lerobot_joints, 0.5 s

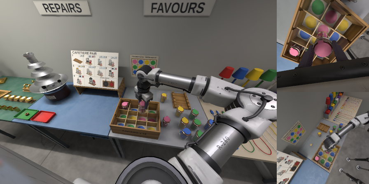R joints 46 108 -85 123 -72 85 111, 620 117 961, 0 0 -100, -57 -82 0, 49. Torso joints 614. Base. Camera 249 26 1412, 70 23 -67, 31 -95 0
{"j1.pos": 46.4, "j2.pos": 107.6, "j3.pos": -84.7, "j4.pos": 122.6, "j5.pos": -72.5, "j6.pos": 84.9, "j7.pos": 111.3, "grip.pos": 44, "t1.pos": 613.9, "forward.pos": 0.0, "left.pos": 0.0, "turn_left.pos": 0.0}

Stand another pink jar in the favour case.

{"j1.pos": 44.8, "j2.pos": 103.9, "j3.pos": -93.2, "j4.pos": 124.1, "j5.pos": -79.8, "j6.pos": 80.0, "j7.pos": 113.6, "grip.pos": 35, "t1.pos": 613.9, "forward.pos": 0.0, "left.pos": 0.0, "turn_left.pos": 0.0}
